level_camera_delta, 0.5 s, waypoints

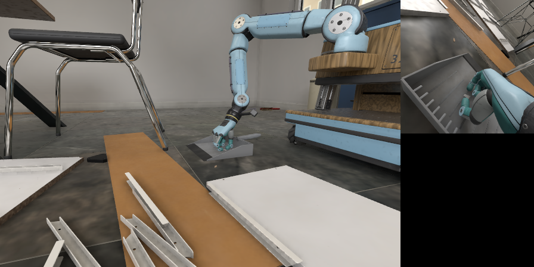R 105 261 873, 0 100 0, -79 0 -62, 9, tips 18 29 107, 17 64 108, 7 43 74, -10 40 66, -22 39 59. Camera 262, 0 21 98, 100 0 0

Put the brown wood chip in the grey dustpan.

R500415500500500500501t500500500i500500500m500500500r500500500l500500500
